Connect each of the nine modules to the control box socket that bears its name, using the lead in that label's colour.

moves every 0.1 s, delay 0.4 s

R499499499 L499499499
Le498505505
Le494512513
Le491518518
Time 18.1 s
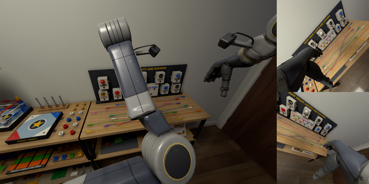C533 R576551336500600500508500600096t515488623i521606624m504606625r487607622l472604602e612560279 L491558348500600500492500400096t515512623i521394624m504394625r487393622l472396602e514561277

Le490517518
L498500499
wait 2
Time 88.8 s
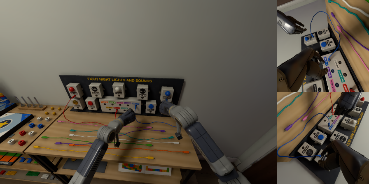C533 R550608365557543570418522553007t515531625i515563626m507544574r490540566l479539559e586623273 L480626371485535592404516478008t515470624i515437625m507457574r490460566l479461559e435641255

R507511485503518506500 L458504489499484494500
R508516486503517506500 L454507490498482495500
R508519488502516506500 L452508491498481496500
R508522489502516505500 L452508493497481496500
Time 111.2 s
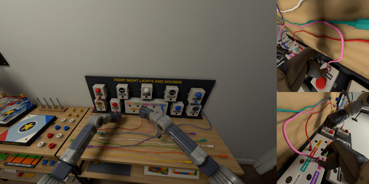C533 R513627382516534593401507515008t515531625i515563626m506544574r490540566l479539559e579626274 L455643388482527595416446499007t515469625i515437625m507457574r490460566l479461560e418631270

R516499483501505508500 L496495485503482492500
R518499483502505508500 L496495485503482492500
R519499483502506508500 L495495486503483492500
R521499483501506508500 L494495486503483491500
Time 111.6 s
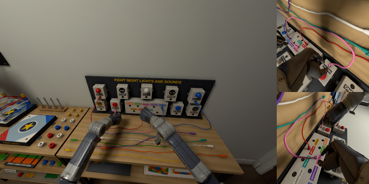C533 R516626374521535591403498524008t515531625i515563626m506544574r490540566l479539559e576632266 L454640380465527590412457479007t515469625i515437625m507457574r490460566l479461560e426637262

R523499482501507508500 L494496486503483491500
R528499481501508508500 L493497486503483492500
R534500480501510507500 L492498486503483492500
R541500479500512506500 L491499487503484492500
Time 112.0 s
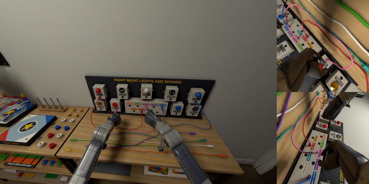C533 R525626366525536590407484532008t515531625i515563626m506544574r490540566l479539559e571639249 L450638373444530577418471452007t515469625i515437625m507457574r490460566l479461560e436641255

R546500480499514505500 L490500488502486493500
R549501481498516504500 L490500489502487494500
R550503482497516504500 L491500490502488495500
R551503483497516503500 L492500491502490495500
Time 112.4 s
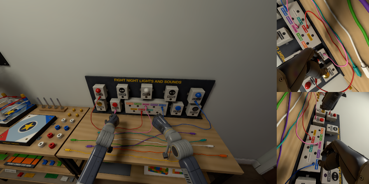C533 R539626358532538587414473544008t515531625i515563626m506544574r490540566l479539559e559643233 L447637367430535563430483431007t515469625i515437625m507457574r490460566l479461560e440642251

R551502484497517503500 L491501491501490495500
R551503485496517503500 L491501491501490495500
R551503486496517502500 L491500492502490495500
R551504486496518502500 L492501493502489495500
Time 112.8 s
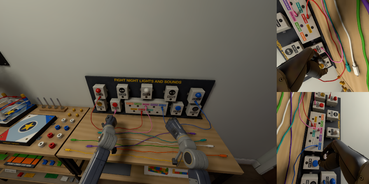C533 R561627350548543576429469563008t515531625i515563626m506544574r490540566l479539559e545643226 L442638362423540550443491419007t515469625i515437625m507457574r490460566l479461560e441643250

R548506488495519502500 L492502494502488494500
R540510492493518500500 L493504496502487493500
R531515497491517499500 L494506499502485492500
R523524501489516500500 L495511501503483492500
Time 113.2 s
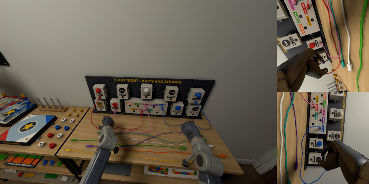C533 R584629343564549559449471581008t515531625i515563626m506544574r490540566l479539559e545643227 L438638358420545539455497411007t515469625i515437625m507457574r490460566l479461560e441643250

R518532505489514500500e534498512 L497515502503484492500
R511532507492510501500e527497510 L498516501502488494500
R506527506494506501500e518498508 L499513500501493497500
R501515503497502501500 L499507499500497499500
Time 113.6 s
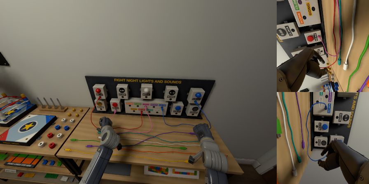C533 R601635340576555534472481594008t515531625i515563626m506544574r490540566l479539559e556643232 L435641357419553523475504403007t515469625i515437625m507457574r490460566l479461560e440642255

R500504500 L499501499500499499500
hold
hold
L500500499
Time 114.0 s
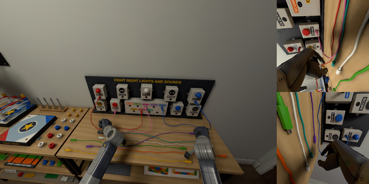C533 R605647342579559518484491598008t515531625i515563626m506544574r490540566l479539559e564642234 L434647357420558512491508401007t515469625i515437625m507457574r490460566l479461560e440641258

hold
R499499500
L500501500
R499500500
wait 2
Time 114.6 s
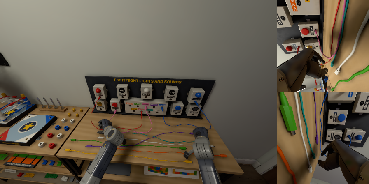C533 R605648342579559517485492599008t515531625i515563626m506544574r490540566l479539559e564642235 L434648357420559511492508401007t515469625i515437625m507457574r490460566l479461560e440641258

hold
R501509500500498500500 L500510501500499500500
R502518501500497500500 L500519503
R502519501 L500519503
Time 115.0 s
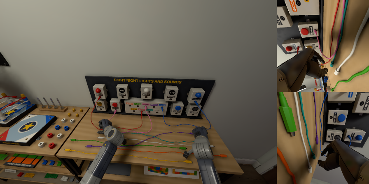C533 R605648342579559517485492599008t515531625i515563626m506544574r490540566l479539559e564642235 L434648357420559511492508401007t515469625i515437625m507457574r490460566l479461560e440641258

R501513501500499500500 L500513501
R500508500 L500508500
R500504499 L500504499
L499503499
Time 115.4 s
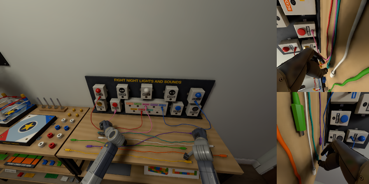C533 R606654343578559519482492598008t515531625i515563626m506544574r490540566l479539559e562643233 L434655358420559510493508401007t515469625i515437625m507457574r490460566l479461560e440641258

L499502500
Rt503499500 Lt504501500
Rt503504500i501495500 Lt503496500i500503500
Rt502505500i500494500 Lt503495500i500504500
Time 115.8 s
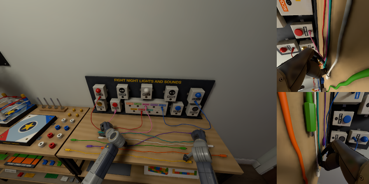C533 R606656344578559520481492598007t513531624i515563626m506544574r490540566l479539559e561643234 L435657359420559511492508401007t513468624i515437625m507457574r490460566l479461560e441641258

Ri500494500 Li500504500
Rt502505500i500493500 Lt503495500i501505500
Rt503504499i501495498 Lt503495500i501505500
Rt503509497i502490496m500500498r500501498l500501498 Lt503498499i501503499
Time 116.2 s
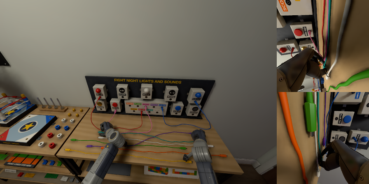C533 R606656344578559520481492598004t513533624i516560626m506544574r490540566l479539559e561643234 L434657359420559511493508401005t512467624i515439625m507457574r490460566l479461560e440641258

Rt504515495i503486494m500500497r500500497l501500497 Lt503491497i501509497m500500499r500500499l500500499
Ri503485494m500500497r500500497l501500497 Lt503485495i502514495m500500497r500500497l500500497
Rt503515495m500500497r500500497l501501497 Lt504483495i503517494l501500497
Ri502485494m500500497r500500497l501500498 Lm500500497r500500497
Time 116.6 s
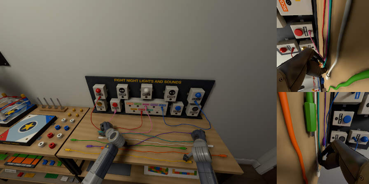C533 R606656344578559520481492598002t513534624i516557626m506544574r490540565l479539559e561643234 L434657359420559511492508401002t513466625i516441626m507457574r490460566l479461560e440641258

Rm500500497r500500497l500500498 Lm500500497r500500497l501499497
Lm500500497
Rm500500497r500501497l500500498 Lm500500497r500500497l500500498
R500500499 L500500498m500500497r500499497l500500498
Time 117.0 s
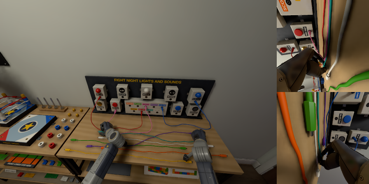C533 R606656344578559520481492598001t514535624i516557626m506544570r490540562l479540555e561643233 L434657359420559511492508401000t513463624i516441626m507457571r490460563l479461557e440641258

R499493499498498499500 L502493498500503500500
R497484498497495498500m500500497r499501498l500501499 L505485498499506500500m500500497r500499498l500499498
R495473495497492496500t502510497i502489496 L511479498499510501500t503489497i502512496m500500497r500499498
R492467493496489495500t502506499i501493498m500501498r499501499l500501499 L518478498499513502500t502492498i501508498m500499498l500499499
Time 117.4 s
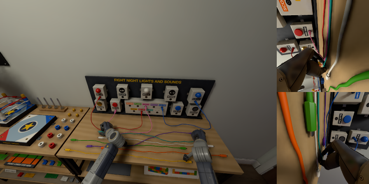C533 R606656344578559520481492598001t513535624i516557626m506544567r491541558l479539553e561643233 L434657359420559511492508401000t513463624i516441626m507456568r490460560l479460554e440641258

R490464491495487495500r500501500l500501500 L524479500498516502500r499499500
R488463491495486494500t502508498m500500501r500501501e516497501 L529480501498518502500m500499501
R488468492494485493500 L532483502498518503500r500499501l500500501
R488476493494485494500t501510497i501491497 L533487502498518503500e496499506
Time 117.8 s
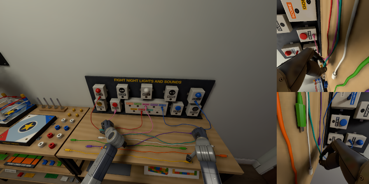C533 R604648342579557524472497596001t513535624i516557626m507544564r490542556l479540552e562643233 L438650358421558519481507402000t514464625i516442626m507456564r490459557l478459552e441642256

R486486496494485494500t501511497i502490497 L534492502498518502500
R485495499494486493500t500507498i501492498 L534496502498518502500i501510497l501500500
R485502504494486493500t501507498 L540498502498518502500i501509497
R484507510495486494500 L543500503498518502500
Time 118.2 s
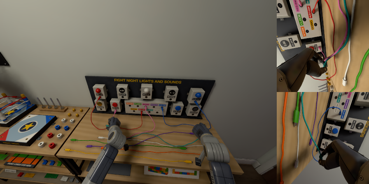C533 R599634340577552537452508587002t514534625i516557626m507545564r490542557l478541552e568642234 L451642360426556538456502410001t514464625i516441626m507455565r490458557l478459552e441642256

R483510514495486495500m500500501 L546501503498518502500
R482512516494486494500 L548500503498518502500t502490497
R482512518494486494500 L549500504498518502500t501491498
R483512519495486494500 L548500504498519502500t502490497
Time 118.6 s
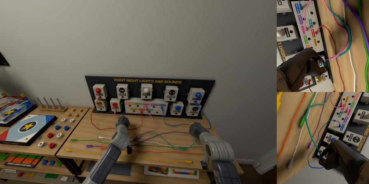C533 R591633342572548550434523572002t513534624i516557626m507545564r490542557l478541552e575640235 L471641362439555557431497428001t514465625i516442626m507455565r490458558l479459552e440641260

R483513520495486494500t501509498i501491497 L547500505498519502500t502489497i502511497m500500499r500500499
R483513522495486494500t501508498i501493497m500500499 L546500506498518502500t502487496i502512496l500500499e502486531
R484512523495486494500 L544500508498518502500t502486495i502514495
R486511525495486494500t501510497i501492497 L540500510498518502500t502485495i502515495m500500499r499499499
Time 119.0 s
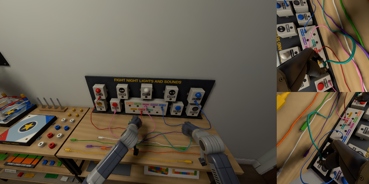C533 R584637350565547559425534556002t513534625i516557626m507545565r490542557l478541552e581637239 L490641364452555568416492447002t514465625i516442626m507455565r490458558l479459552e440639267

R490508528495485494500t501509498 L531501515498519502500t503483494i503516494
R495504531494485494500t501510497i501491497 L520502521498519502500
R499501534494486494500t502512496i502489496m500500499r500500499 L510504527498518502500r500500499
R500500535495487495500t502513496i502488496 L506506531498517502500
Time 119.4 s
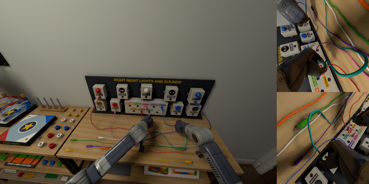C533 R577643360556546569418545536002t513534625i516557625m507545564r490542557l478541552e590632248 L511641368470556577405487472001t514464625i516442626m507455564r490458557l478459552e441633280

R501499530497491497500t502514495i502487495r500501499l500501499 L503506532498512501500
R501498523499495498500t502515495i503485495m500500499 L501505527499506500500
R500498512500497499500t502513496i502487496 L500503514500503499500
Rt501508497i501492497 Lt502486495i502514495
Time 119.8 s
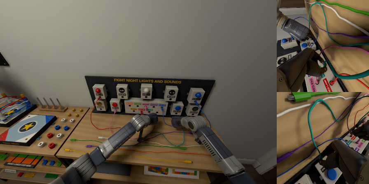C533 R575646375545548575418555514001t513534624i516557625m507545564r490542557l478541552e597621263 L521643378490557581402483500001t514464625i516442626m507455563r490457556l478459551e441625291

Rt501507498i500493497m500500501 Lt501490497i501510497
Ri501493498r500499501l501499501 Lt501491498i500508498r500500501
Li501508497m500500501
Rm500500501 Ll500500501
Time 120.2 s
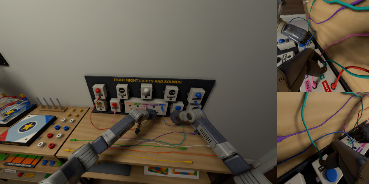C533 R575645383540549577418557507001t513534624i516557626m507545563r490543556l478542551e598614272 L522645387497558581402482509001t514464625i516442626m507455563r490457556l478459551e441618299

R500500499 Li502509497r500500501
R500500498 L498499499
hold
hold
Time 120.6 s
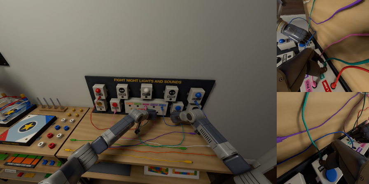C533 R575645383540549577418557507002t513534624i516557626m507545564r490542557l478541552e598614272 L522645387497558581402483509001t514465625i516442626m507455564r490457557l478459552e441618299

hold
R498499501498502500500t502511497i502490496 L501499501500499500500t502487496i501512496l501500500
R497498502497503500500i502489496m500500499 L502499503500498500500i502513496r500500499l501500499
R497498503t502512497r500501499l500501499 L501498504i502513496m500500499
R499499503 L500498504t502487496
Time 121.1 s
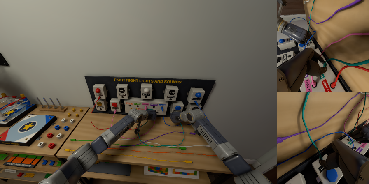C533 R576646383540549577418557507002t513534624i516557626m507545565r490542557l478541552e598614272 L522645387497558581402483509001t514464625i516441626m507455564r490457558l478459552e441618299

R500499503m500500499 L500499504r500499499
R499499504 L500499504
R499500504 L500499504
R499499505t502513496i502488496 L500499505501500500500t501485495i501514495
